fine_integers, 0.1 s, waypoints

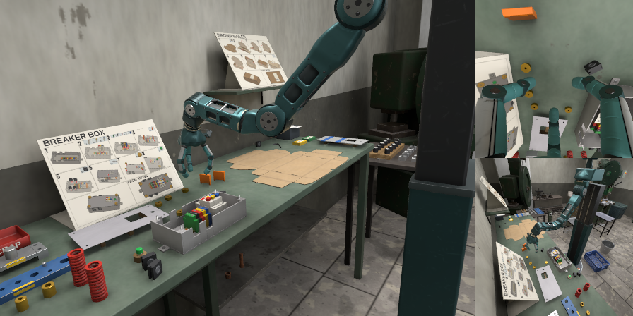R 612 57 102, -2 6 -100, -89 46 4, 68, tips 0 -43 152, 37 21 152, -36 21 153. Base. Camera -150 811 433, 58 -77 -27, -81 -59 -6
61204,5743,10156,-16176,26725,904,6796,0,-4256,15242,3656,2110,15229,-3643,2103,15251,0,0,0

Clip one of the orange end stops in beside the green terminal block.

65217,-1062,9549,-16016,26700,903,6828,0,-4289,15263,3642,2156,15222,-3576,2068,15236,-11,0,-11
